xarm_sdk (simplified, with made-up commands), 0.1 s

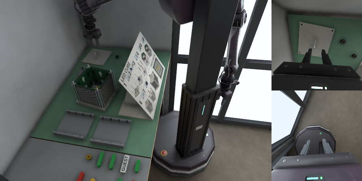R -40 -259 592, 0 0 -100, -100 0 0, 40. L 525 413 923, -1 -1 -100, -60 -80 1, 34. Base. Camera -733 555 1724, 66 -21 -72, -38 -92 -8
right.set_servo_cartesian([-39.9, -258.6, 591.6, 179.7, -0.2, -90.0])
right.set_gripper_position(310)
left.set_servo_cartesian([524.7, 413.2, 923.3, 179.4, 0.1, -36.6])
left.set_gripper_position(261)
base.move(0.0, 0.0, 0.0)

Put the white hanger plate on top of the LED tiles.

right.set_servo_cartesian([-40.0, -258.5, 591.6, 179.9, -0.1, -90.0])
left.set_servo_cartesian([536.5, 417.4, 909.0, 179.7, -0.2, -42.1])
base.move(-0.1, 0.0, 0.0)
